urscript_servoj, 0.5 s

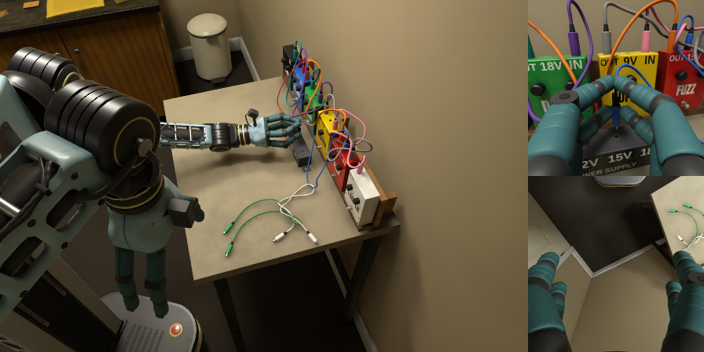R joints 123 21 -92 92 121 -98 -18, 411 -31 445, 0 0 -100, 0 100 0, 112, tips 19 -66 131, 19 66 131, -19 66 131, -19 -66 131. L joints -14 24 22 70 2 30 113, 475 571 98, 95 29 8, 29 -95 -3, 0, tips 19 4 132, 19 -7 133, -19 -10 131, -19 11 131. Torso joints 757. Base. Camera 601 -224 888, -17 60 -78, 97 23 -4
servoj([2.1425, 0.3709, -1.6112, 1.6026, 2.1107, -1.7173, -0.3092]) # right
rq_move(0) # right
set_thumb([0.019, -0.066, 0.131]) # right
set_index([0.019, 0.066, 0.131]) # right
set_middle([-0.019, 0.066, 0.131]) # right
set_ring([-0.019, -0.066, 0.131]) # right
servoj([-0.2480, 0.4175, 0.3906, 1.2157, 0.0374, 0.5232, 1.9776]) # left
rq_move(255) # left
set_thumb([0.019, 0.004, 0.132]) # left
set_index([0.019, -0.007, 0.133]) # left
set_middle([-0.019, -0.010, 0.131]) # left
set_ring([-0.019, 0.011, 0.131]) # left
set_torso([0.757])
set_base([0.000, 0.000, 0.0000])

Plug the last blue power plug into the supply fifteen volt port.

servoj([2.1423, 0.3701, -1.6113, 1.6013, 2.1109, -1.7177, -0.3098]) # right
servoj([-0.2279, 0.4148, 0.3832, 1.1684, 0.0355, 0.5548, 1.9714]) # left
set_thumb([0.019, -0.021, 0.115]) # left
set_index([0.019, 0.031, 0.104]) # left
set_middle([-0.019, 0.024, 0.107]) # left
set_ring([-0.019, -0.023, 0.108]) # left
set_base([0.000, 0.000, -0.0003])
